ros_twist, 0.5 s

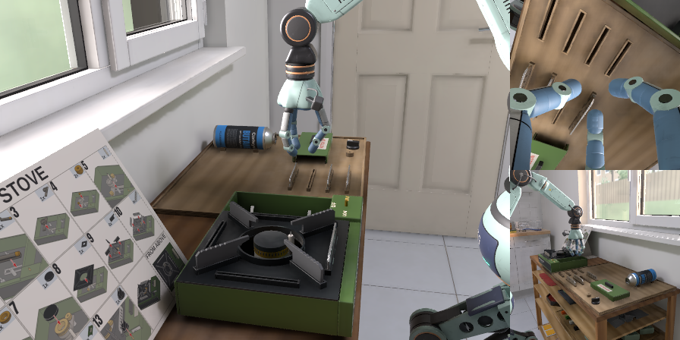R 437 20 143, -1 1 -100, 100 0 -1, 32, tips 0 -24 146, 21 12 147, -21 12 147. Base. Camera 293 1041 497, 22 -90 -37, -97 -22 -3

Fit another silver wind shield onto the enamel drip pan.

twist: {linear: {x: 0.065, y: -0.218, z: -0.090}, angular: {x: 0.01, y: -0.02, z: 0.00}}
gripper: {position: 0.032}
thumb: {thumb_x: 0.000, thumb_y: 0.000, thumb_z: 0.000}
index: {index_x: 0.000, index_y: 0.000, index_z: 0.000}
middle: {middle_x: 0.000, middle_y: 0.000, middle_z: 0.000}
cmd_vel: {linear: {x: 0.000, y: 0.000}, angular: {z: 0.000}}
